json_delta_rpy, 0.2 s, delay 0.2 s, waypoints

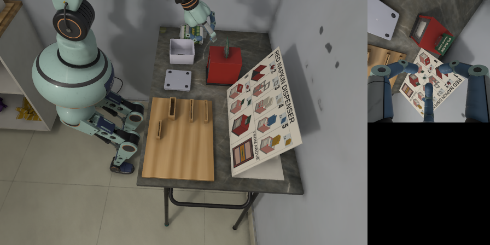R 454 4 270, 49 6 -87, 87 0 49, 45, tips 0 -31 132, 27 16 133, -26 16 132. Base. Camera 373 -838 901, 1 57 -82, 100 5 4

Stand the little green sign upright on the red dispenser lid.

{"arm": {"position": {"x": -11.6, "y": -8.6, "z": 6.0}, "rotation": {"roll": -3.6, "pitch": -3.6, "yaw": -0.7}, "thumb": {"thumb_x": 0.0, "thumb_y": 0.5, "thumb_z": 0.1}, "index": {"index_x": -0.4, "index_y": 0.2, "index_z": -0.1}, "middle": {"middle_x": -0.1, "middle_y": 0.0, "middle_z": -0.1}}, "base": {"forward": 0.1, "left": 0.3, "turn_left": 0.0}}
